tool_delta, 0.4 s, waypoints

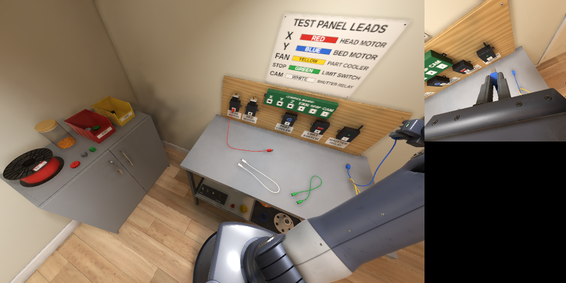R 732 406 386, 29 75 60, 82 13 -56, 12. Base. Camera 1537, 0 75 66, 100 0 0

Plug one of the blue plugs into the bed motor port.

R562470412500500499488 B500501500
